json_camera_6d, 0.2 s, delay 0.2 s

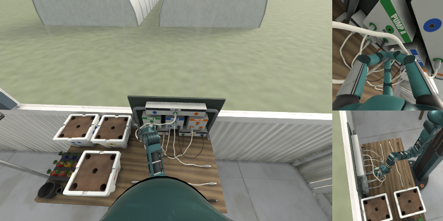R -88 130 782, 19 -13 97, 92 -33 -22, 8, tips 0 -11 153, 8 4 152, -15 9 153. Base. Camera 1694, 0 -67 -74
{"arm": {"position": [-0.088, 0.130, 0.782], "rotation": [-0.345, -0.937, -0.053, 0.919, -0.326, -0.223], "gripper": 0.008, "thumb": [0.000, -0.011, 0.153], "index": [0.008, 0.004, 0.152], "middle": [-0.015, 0.009, 0.153]}, "base": [0.000, 0.000, 0.000]}

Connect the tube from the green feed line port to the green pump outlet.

{"arm": {"position": [-0.113, 0.111, 0.815], "rotation": [-0.463, -0.880, -0.109, 0.885, -0.452, -0.112], "gripper": 0.000, "thumb": [0.000, 0.004, 0.146], "index": [0.008, 0.004, 0.153], "middle": [0.004, -0.003, 0.143]}, "base": [0.000, 0.000, 0.000]}
